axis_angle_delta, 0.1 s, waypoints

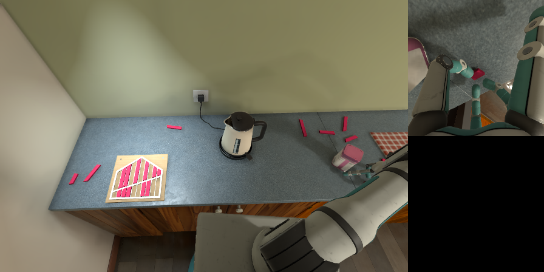R 428 -585 21, 0 0 -100, -100 -6 0, 27, tips 0 -22 132, 113 -36 129, 13 17 133, -13 17 133, -109 -35 133. Base. Camera 15 187 905, 59 3 -81, 6 -100 0

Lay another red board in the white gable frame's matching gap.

position: -0.1 0.0 0.0; rotation: -0.06 0.04 -1.00 0.2; gripper: 2.7; thumb: 0.0 0.0 0.0; index: -0.1 0.0 0.1; middle: -0.1 -0.1 0.0; ring: 0.0 0.0 0.0; little: -0.3 -0.1 -0.3
base: 0.0 -0.1 0.0
